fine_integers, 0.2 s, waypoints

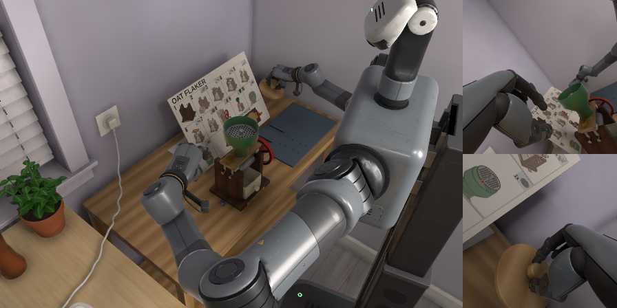R 521 -657 91, 40 -29 -87, 90 -8 43, 9, tips 15 29 123, 25 63 124, 6 45 64, -14 43 56. L 448 110 340, 12 -63 -77, -15 76 -64, 11, tips 17 -27 123, 25 -66 125, 6 -44 75, -13 -40 67. Base. Camera 57 745 1090, 31 -65 -69, -90 -43 0
52117,-65702,9128,19974,17251,1571,875,1521,2850,12293,2493,6252,12406,560,4498,6360,-1354,4269,5648,44765,11004,33996,-2787,28883,-10426,1094,1719,-2739,12339,2520,-6571,12526,560,-4396,7483,-1311,-4031,6672,0,0,0

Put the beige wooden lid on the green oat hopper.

50071,-65826,10246,18554,16645,2414,0,1936,4522,11847,2401,4731,11867,560,4504,6357,-1344,4272,5640,44743,11035,34000,-2791,28875,-10426,1125,1731,-2752,12347,2474,-6601,12457,560,-4397,7494,-1313,-4031,6683,-3,0,3
